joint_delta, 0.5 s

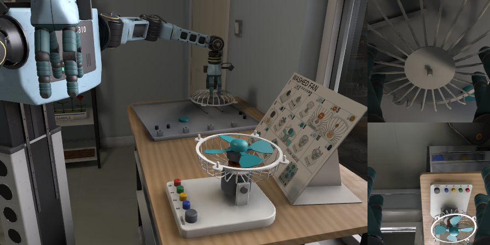R joints -15 110 45 121 -57 103 101, 344 -294 370, 0 1 -100, -57 82 1, 112, tips 19 -66 131, 19 66 131, -19 66 131, -19 -66 131. L joints 76 93 -92 61 -81 76 -98, 317 697 108, 0 1 -100, 43 -90 -1, 111, tips 16 63 131, 19 -64 132, -19 -63 132, -19 63 132. Torso joints 733. Base. Camera 709 -697 483, -34 88 -34, 93 36 1

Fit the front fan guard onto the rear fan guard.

R504505505508508499510500i500500500 L498499496490508497489487t503499501i500501501m500501501r500499501 B532453501
